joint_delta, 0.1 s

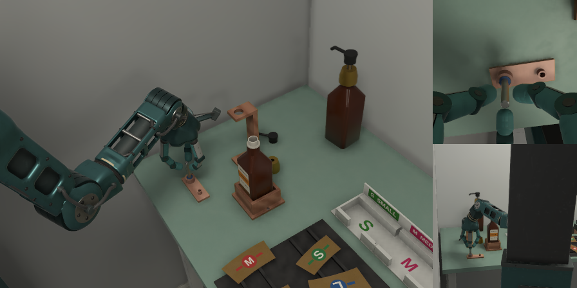R joints -46 11 88 17 -63 153, 357 326 74, -1 0 -100, -35 -94 0, 20, tips 0 -19 152, 16 9 152, -16 9 152. Torso joints 783. Base. Camera 359 -488 872, 7 73 -68, 97 -20 -11

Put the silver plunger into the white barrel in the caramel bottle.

R500499486502516495501t500501500i500500500m501500500 B500500500
